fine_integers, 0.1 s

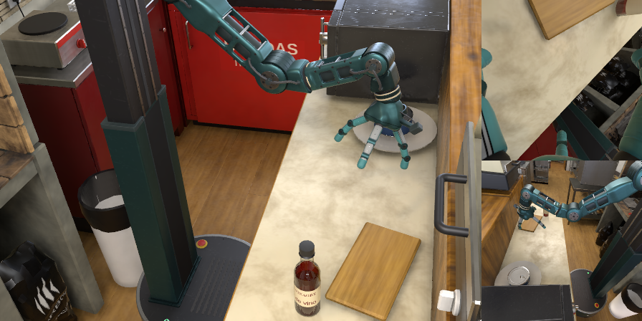R 581 -152 163, -28 -40 -87, -86 -29 41, 148, tips 0 -101 141, 88 51 142, -87 50 142. Camera 655 -1253 1035, -27 74 -62, 96 28 -8
58089,-15208,16329,21886,-14625,-177,14780,0,-10110,14146,8766,5061,14165,-8744,5048,14157

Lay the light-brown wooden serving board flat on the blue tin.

57874,-20887,18061,21555,-14863,-237,14780,0,-10092,14108,8764,5118,14087,-8755,5112,14090
